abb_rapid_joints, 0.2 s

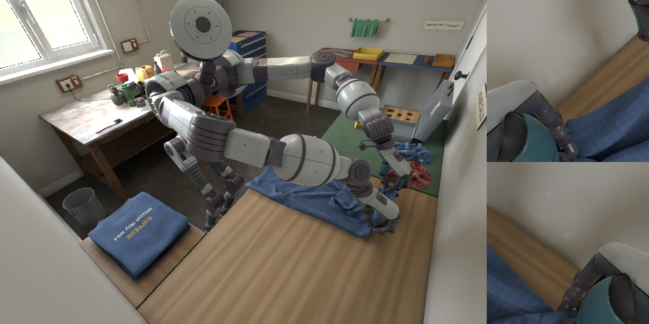R joints 132 24 -123 75 74 -42 62, 959 -97 81, 0 0 -100, 100 6 0, 0, tips 22 49 152, 29 69 154, 5 68 153. L joints 124 31 -109 75 73 -44 42, 958 126 81, 0 0 -100, -97 23 0, 0, tips 22 -54 151, 29 -67 153, 6 -70 154. Torso joints 396. Base. Camera 928 -726 797, -51 59 -63, 79 60 -8
T_ROB_R: MoveAbsJ [132.2,24.4,-123.5,74.9,73.8,-41.6,62.0], vmax, fine, tool0;
T_ROB_R: g_MoveTo 0.0;
T_ROB_R: Set_thumb [21.8,48.7,151.6];
T_ROB_R: Set_index [29.2,69.4,153.9];
T_ROB_R: Set_middle [5.5,68.0,153.2];
T_ROB_L: MoveAbsJ [124.4,31.3,-109.2,74.7,73.3,-43.5,42.1], vmax, fine, tool0;
T_ROB_L: g_MoveTo 0.0;
T_ROB_L: Set_thumb [21.8,-53.8,151.1];
T_ROB_L: Set_index [29.3,-67.0,153.4];
T_ROB_L: Set_middle [5.6,-70.5,153.8];
Set_torso [395.8];
Set_base [0.0,0.0,0.0];

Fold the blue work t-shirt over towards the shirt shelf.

T_ROB_R: MoveAbsJ [134.4,26.6,-123.3,80.4,71.3,-43.3,65.4], vmax, fine, tool0;
T_ROB_R: Set_thumb [22.3,57.8,148.5];
T_ROB_R: Set_index [29.4,62.2,151.4];
T_ROB_R: Set_middle [5.6,66.2,152.5];
T_ROB_L: MoveAbsJ [126.0,33.6,-109.1,80.2,70.9,-45.3,46.1], vmax, fine, tool0;
T_ROB_L: Set_thumb [23.2,-60.0,148.5];
T_ROB_L: Set_index [29.0,-61.6,151.5];
T_ROB_L: Set_middle [6.1,-67.5,152.7];
